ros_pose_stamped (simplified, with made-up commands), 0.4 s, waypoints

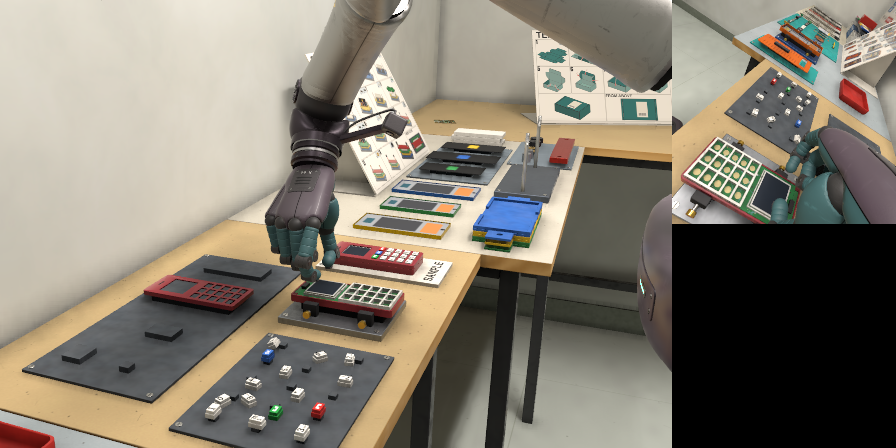R 510 -63 45, -14 0 -99, -2 100 1, 17, tips 16 24 107, 17 69 108, 6 43 74, -10 40 66, -21 39 59. Base. Camera 195 695 385, 35 -88 -31, -93 -37 1
pose: {position: {x: 0.5096, y: -0.0632, z: 0.0445}, orientation: {x: 0.013, y: -0.998, z: -0.002, w: 0.068}}
gripper: {position: 0.0172}
thumb: {thumb_x: 0.0164, thumb_y: 0.0242, thumb_z: 0.1066}
index: {index_x: 0.0169, index_y: 0.0693, index_z: 0.1077}
middle: {middle_x: 0.0062, middle_y: 0.0435, middle_z: 0.0740}
ring: {ring_x: -0.0101, ring_y: 0.0403, ring_z: 0.0659}
little: {little_x: -0.0215, little_y: 0.0386, little_z: 0.0591}
base: {forward: 0.0000, left: 0.0000, turn_left: 0.000}

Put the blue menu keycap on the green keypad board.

pose: {position: {x: 0.5124, y: 0.0291, z: 0.0467}, orientation: {x: -0.006, y: -1.000, z: 0.000, w: 0.029}}
gripper: {position: 0.0140}
thumb: {thumb_x: 0.0170, thumb_y: 0.0271, thumb_z: 0.1067}
index: {index_x: 0.0171, index_y: 0.0652, index_z: 0.1077}
middle: {middle_x: 0.0062, middle_y: 0.0437, middle_z: 0.0730}
ring: {ring_x: -0.0091, ring_y: 0.0404, ring_z: 0.0660}
little: {little_x: -0.0215, little_y: 0.0395, little_z: 0.0592}
